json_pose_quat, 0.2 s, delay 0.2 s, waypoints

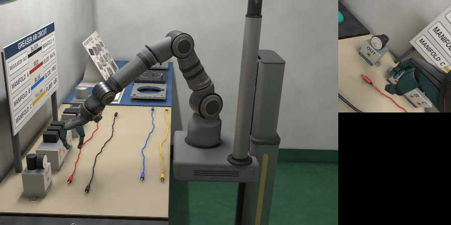R 527 193 936, 1 6 -100, 100 3 1, 25, tips 13 20 105, 20 58 106, 5 58 105. Base. Camera 192 1479 1558, 0 -94 -35, -100 -1 3
{"arm": {"position": [0.527, 0.193, 0.936], "rotation": [0.017, -0.698, -0.716, -0.024], "gripper": 0.025, "thumb": [0.013, 0.020, 0.105], "index": [0.020, 0.058, 0.106], "middle": [0.005, 0.058, 0.105]}, "base": [0.000, 0.000, 0.000]}

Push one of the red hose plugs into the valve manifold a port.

{"arm": {"position": [0.534, 0.224, 0.910], "rotation": [0.018, -0.694, -0.719, -0.030], "index": [0.020, 0.059, 0.106], "middle": [0.005, 0.059, 0.105]}}
